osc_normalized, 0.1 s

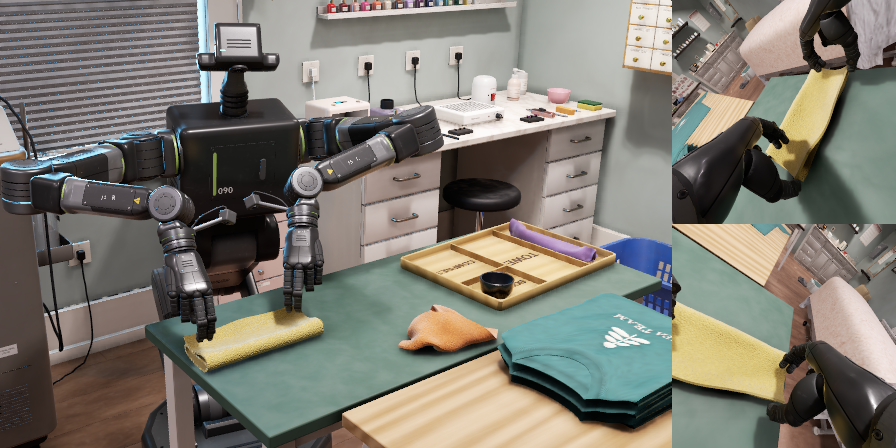R 565 -224 54, -1 0 -100, 100 1 -1, 55, tips 15 11 125, 23 82 125, 6 82 126, -10 40 66, -22 39 59. L 519 -24 54, 1 -2 -100, -93 37 -2, 55, tips 15 -12 125, 24 -82 126, 7 -82 126, -10 -40 66, -21 -39 60. Base. Camera 1890 -527 738, -86 37 -34, 39 92 1

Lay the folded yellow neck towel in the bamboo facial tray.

[0.018, -0.001, -0.014, 0.003, 0.006, -0.190, -0.16, 0.000, 0.000, 0.000, 0.000, 0.000, 0.000, 0.000, 0.000, 0.000, 0.000, 0.000, 0.000, 0.000, 0.000, 0.000, 0.022, 0.002, -0.014, -0.010, -0.006, -0.183, -0.15, 0.000, 0.000, 0.000, 0.000, 0.000, 0.000, 0.000, 0.000, 0.000, 0.000, 0.000, 0.000, 0.000, 0.000, 0.000, 0.000, 0.000, 0.000]
